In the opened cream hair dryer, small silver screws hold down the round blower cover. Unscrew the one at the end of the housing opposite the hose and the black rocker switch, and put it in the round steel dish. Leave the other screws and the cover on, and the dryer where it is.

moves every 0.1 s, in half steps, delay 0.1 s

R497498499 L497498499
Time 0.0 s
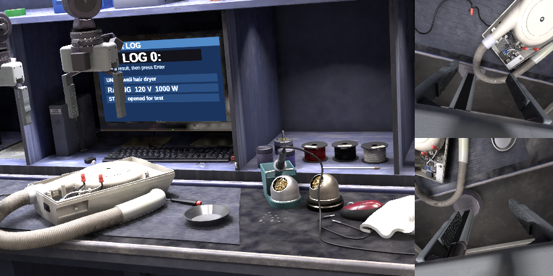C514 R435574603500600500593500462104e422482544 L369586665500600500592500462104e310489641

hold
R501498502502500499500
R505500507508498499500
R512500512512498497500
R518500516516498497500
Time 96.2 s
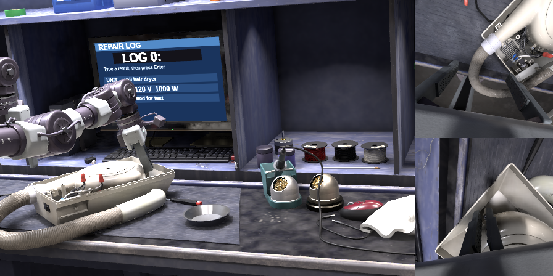C514 R449637697525597502501502400011e400586627 L369613665500600500592500462104e310516640

hold
R495496493500498500489
hold
hold
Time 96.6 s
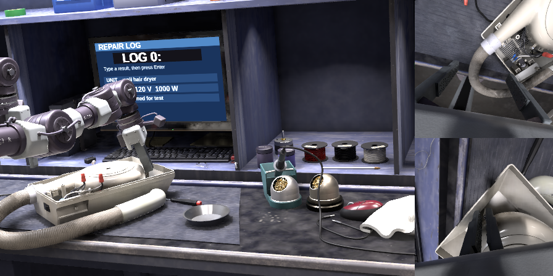C514 R450637697525597502502502400008e400586627 L369613665500600500592500462104e310516640

hold
hold
hold
R494496496500496500500
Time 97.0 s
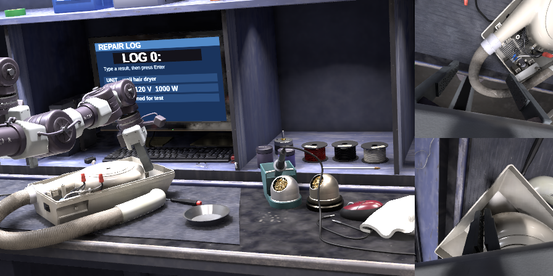C514 R450637697525597502502502400005e400586627 L369613664500600500592500462104e310516640

R493498499498468505500
R491498500496436511500
R492498501496418511500
R491498500494414507500
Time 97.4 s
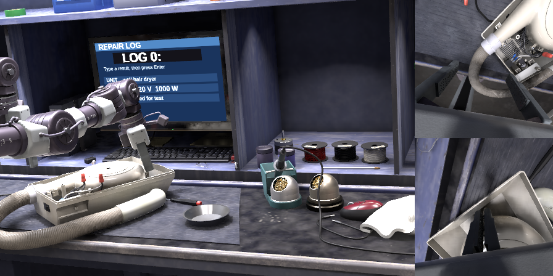C514 R449637698519598507529501404005e402586627 L369613665500600500592500462104e310516641

R489498500495414504500
R488498498497418503500
R490498498499444503500
hold
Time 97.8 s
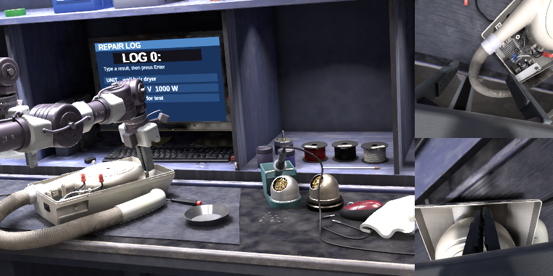C514 R448638699511599513575500434005e406581625 L369613664500600500592500462104e310516641

hold
hold
R495496493500500500510
R495496493500500500505
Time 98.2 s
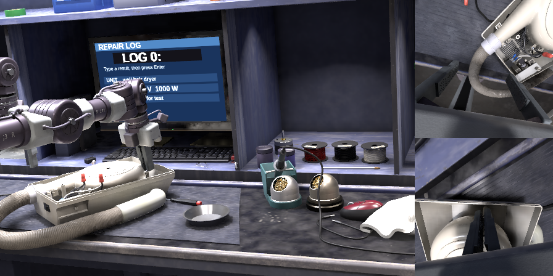C514 R448638699510599513579500438006e406579625 L369613665500600500592500462104e310516641

hold
R492498492
R492498492502504499500
R495498489501532497500
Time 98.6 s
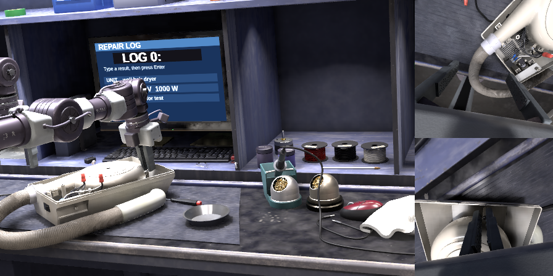C514 R449637699510599512579500438011e406578625 L369613665500600500592500462104e310516641

R499498487503564497500
R497498488505582496500
R497496488504586494500
R496496486505586491500
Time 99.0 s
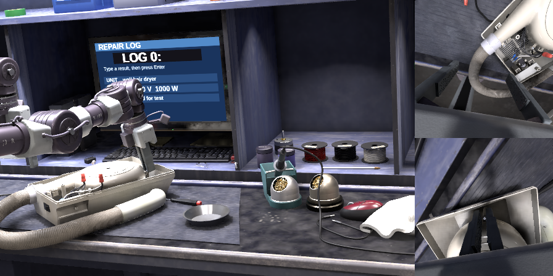C514 R449638698517598509545501411011e404585625 L369613665500600500592500462104e310516641

R498494486506580489500
R495498489504552489500
hold
R497496493
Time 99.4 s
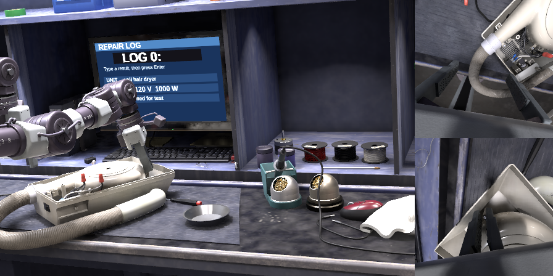C514 R449637697525597503501502400011e400586627 L369613665500600500592500462104e310516641

hold
hold
hold
R493498494500500500489
hold
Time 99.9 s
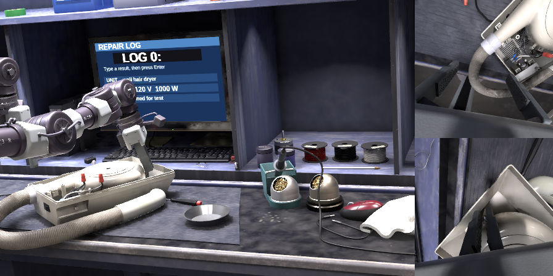C514 R450637697525597502502502400011e400586627 L369613664500600500592500462104e310516640

hold
hold
hold
hold
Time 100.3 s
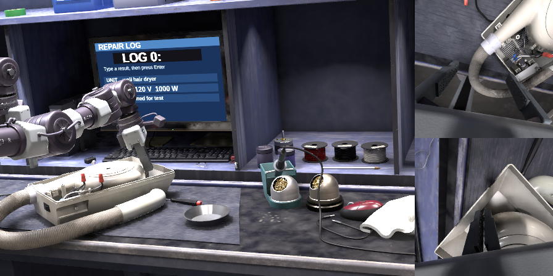C514 R449637697525597502501502400006e400586627 L369613665500600500592500462104e310516640

R494496496499482503500
R493496499497450508500
R494498501496426511500
R492498501495416509500
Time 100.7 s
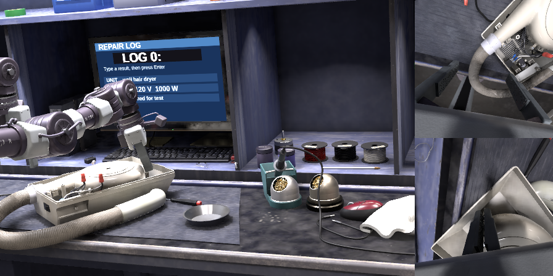C514 R449637697522597505516501401005e401587627 L369613665500600500592500462104e310516640

R491498500494414507500
R491498500495412504500
R490496498499432503500
R494496496500464500500
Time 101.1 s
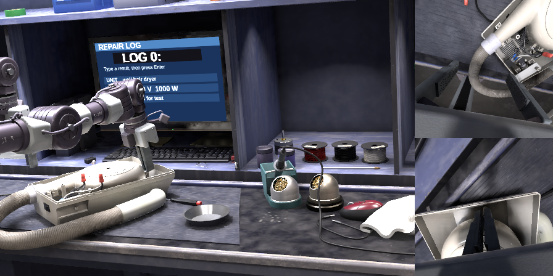C514 R448638698512599511568500427005e405581625 L369613664500600500592500462104e310516641

R495496493
R495496493
hold
R495496493500500500510
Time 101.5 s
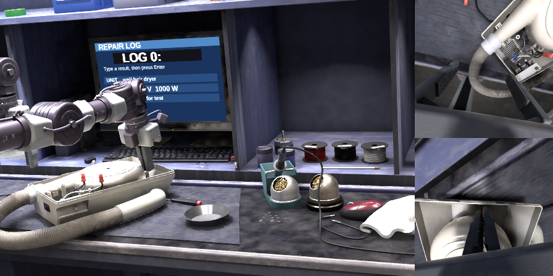C514 R448638699510599513579500438005e406580625 L369613665500600500592500462104e310516641

R495496493500500500505
hold
hold
R492498492500506500500
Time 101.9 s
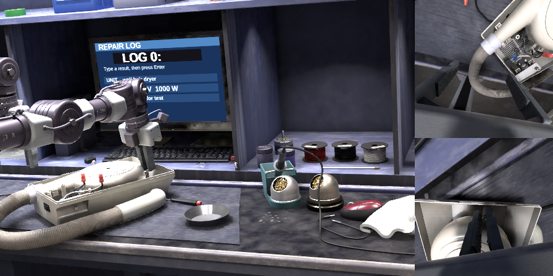C514 R448637699510599513579500438011e406579625 L369613665500600500592500462104e310516640

R496498491501532497500
R497498488503564497500
R497498488505582496500
R497496488504584494500
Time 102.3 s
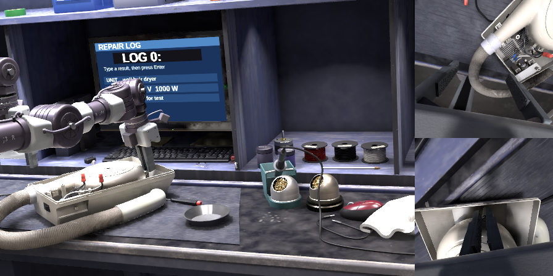C514 R449637698513599511564500423011e405583625 L369613664500600500592500462104e310516641

R499496487505584491500
R498496486505580487500
R495496489504552489500
R494496492502522495500
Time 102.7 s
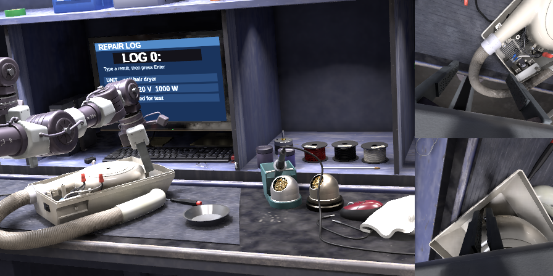C514 R449637697523597504511501401011e401586627 L369613665500600500592500462104e310516641

R497496493
hold
hold
R493496494500500500489
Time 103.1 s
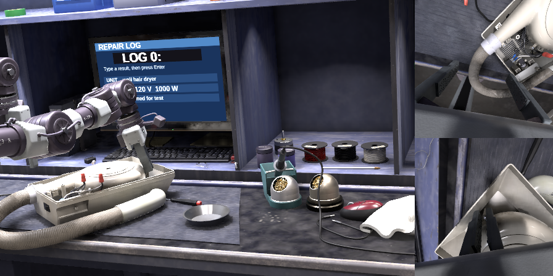C514 R450637697525597502501502400011e400586627 L369613664500600500592500462104e310516640

hold
hold
hold
hold
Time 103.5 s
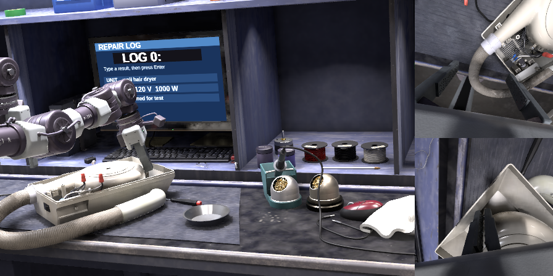C514 R449637697525597502501502400006e400586627 L369613665500600500592500462104e310516640

hold
hold
hold
R494498496499482503500
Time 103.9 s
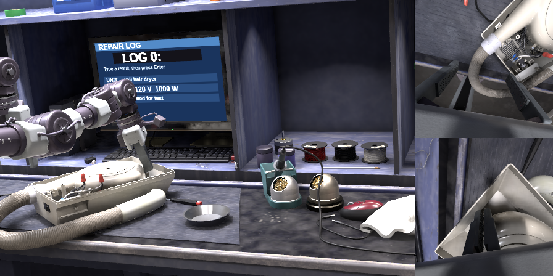C514 R449637697525597502501502400005e400586627 L369613665500600500592500462104e310516640

R493498499497450508500
R494498501496426511500
R492498501495416509500
R491498500495414504500
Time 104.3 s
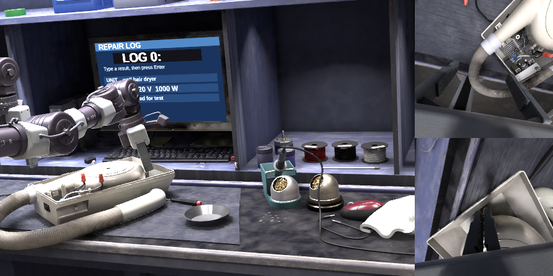C514 R449637697519598507529501404005e402586626 L369613664500600500592500462104e310516640

R491498500497412503500
R490498498497432503500
R492498497498464501500
hold
